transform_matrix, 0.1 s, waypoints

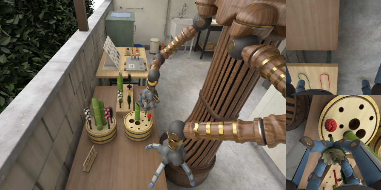R 486 51 198, 13 5 -99, 91 -40 10, 11, tips 0 -17 176, 12 -1 177, 0 14 175, -14 0 177. L 429 518 227, 0 0 -100, -73 -69 0, 195, tips 0 136 159, 138 0 162, 0 -138 162, -138 0 162. Base. Camera 633 910 1004, -11 -78 -62, -99 10 5
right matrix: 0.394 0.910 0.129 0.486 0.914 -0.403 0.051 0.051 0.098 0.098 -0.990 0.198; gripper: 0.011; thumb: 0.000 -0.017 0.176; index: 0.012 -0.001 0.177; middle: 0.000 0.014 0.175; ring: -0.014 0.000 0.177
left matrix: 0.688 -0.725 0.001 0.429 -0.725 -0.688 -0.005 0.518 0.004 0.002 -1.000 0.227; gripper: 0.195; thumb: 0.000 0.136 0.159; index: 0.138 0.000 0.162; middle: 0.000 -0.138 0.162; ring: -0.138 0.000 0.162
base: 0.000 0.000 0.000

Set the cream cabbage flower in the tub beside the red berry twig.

right matrix: 0.393 0.910 0.130 0.486 0.914 -0.402 0.052 0.046 0.099 0.098 -0.990 0.189; gripper: 0.000; thumb: -0.001 -0.015 0.175; index: 0.001 -0.002 0.171; middle: 0.000 0.011 0.174; ring: -0.004 -0.001 0.172
left matrix: 0.687 -0.726 0.003 0.428 -0.726 -0.687 -0.004 0.518 0.005 0.001 -1.000 0.227; index: 0.138 0.001 0.162; ring: -0.137 0.000 0.161
